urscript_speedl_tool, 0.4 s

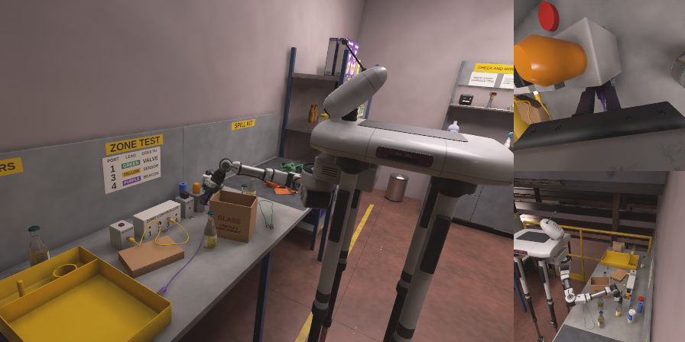R -217 645 1341, -44 88 -19, 47 41 78, 18. Base. Camera 1562, 3 32 95, 100 -9 0

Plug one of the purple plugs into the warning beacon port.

speedl(in_tool([-0.006, 0.001, -0.002, 0.00, 0.00, 0.00]), a=5)
rq_move(181)
set_base([-0.001, 0.000, 0.000])
